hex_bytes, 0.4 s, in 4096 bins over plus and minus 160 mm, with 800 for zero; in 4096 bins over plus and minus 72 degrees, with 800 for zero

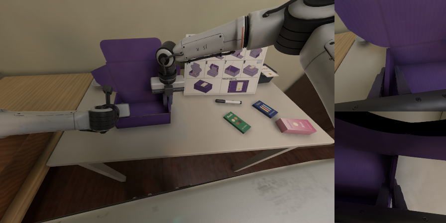R 2 423 362, 1 100 0, 99 -1 12, 8. L -248 427 377, -23 62 75, 97 10 22, 25. Base. Camera 1235, 0 78 62, 100 0 0

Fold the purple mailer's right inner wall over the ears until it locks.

80080180080A8007FED11800800800800800800D7F800800800
